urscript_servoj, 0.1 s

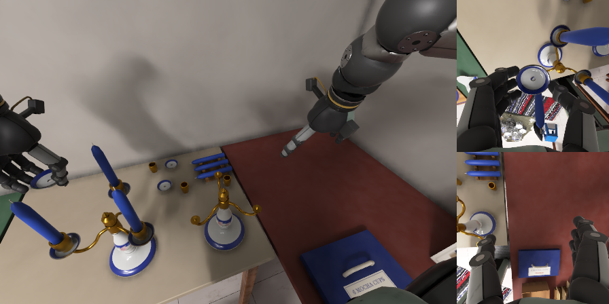R joints 168 62 -139 133 -84 19 -125, 432 -359 310, 33 -10 -94, 6 -99 13, 126, tips 0 -75 145, 23 74 147, 0 74 147, -23 74 147. L joints 146 32 -131 103 -76 42 -143, 507 231 319, 0 1 -100, -38 -92 -1, 51, tips 0 35 145, 23 -31 147, 0 -33 147, -23 -27 146. Torso joints 685. Base. Camera 133 -30 620, 71 -25 -66, -34 -94 0
servoj([2.9398, 1.0795, -2.4219, 2.3181, -1.4574, 0.3315, -2.1886]) # right
rq_move(0) # right
set_thumb([0.000, -0.075, 0.145]) # right
set_index([0.023, 0.074, 0.147]) # right
set_middle([0.000, 0.074, 0.147]) # right
set_ring([-0.023, 0.074, 0.147]) # right
servoj([2.5468, 0.5602, -2.2785, 1.8028, -1.3204, 0.7306, -2.4956]) # left
rq_move(153) # left
set_thumb([0.000, 0.035, 0.145]) # left
set_index([0.023, -0.031, 0.147]) # left
set_middle([0.000, -0.033, 0.147]) # left
set_ring([-0.023, -0.027, 0.146]) # left
set_torso([0.685])
set_base([0.000, 0.000, 0.0000])

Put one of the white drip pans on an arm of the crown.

servoj([2.9406, 1.0819, -2.4226, 2.3195, -1.4576, 0.3305, -2.1888]) # right
servoj([2.6081, 0.4542, -2.2629, 1.7843, -1.2838, 0.8352, -2.4582]) # left
rq_move(182) # left
set_thumb([0.000, 0.027, 0.144]) # left
set_index([0.023, -0.027, 0.145]) # left
set_middle([0.000, -0.026, 0.146]) # left
